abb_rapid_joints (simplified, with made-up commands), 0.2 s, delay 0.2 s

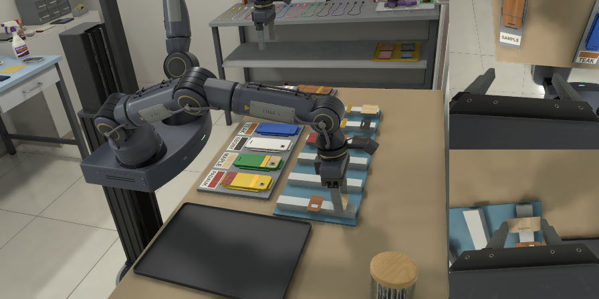R joints 3 67 0 31 -21 74 -1, 710 -261 49, 13 0 -99, 1 -100 0, 61. L joints 12 -5 -5 101 -20 78 -13, 332 384 228, 0 0 -100, 1 -100 0, 110. Torso joints 483. Base. Camera 866 -1118 712, -40 77 -50, 91 38 -14
T_ROB_R: MoveAbsJ [2.9,66.8,0.4,31.1,-20.6,74.2,-0.6], v10, fine, tool0;
T_ROB_R: g_MoveTo 61.3;
T_ROB_L: MoveAbsJ [11.9,-4.7,-5.0,101.1,-20.0,78.2,-13.2], v10, fine, tool0;
T_ROB_L: g_MoveTo 110.0;
Set_torso [482.8];
Set_base [0.0,0.0,0.0];

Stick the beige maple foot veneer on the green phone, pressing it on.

T_ROB_R: MoveAbsJ [-0.2,51.1,1.1,61.2,-23.8,62.3,9.0], v800, fine, tool0;
T_ROB_R: g_MoveTo 56.4;
T_ROB_L: MoveAbsJ [11.9,-4.7,-4.9,101.0,-20.0,78.3,-13.2], v10, fine, tool0;
Set_base [-0.1,0.0,0.0];
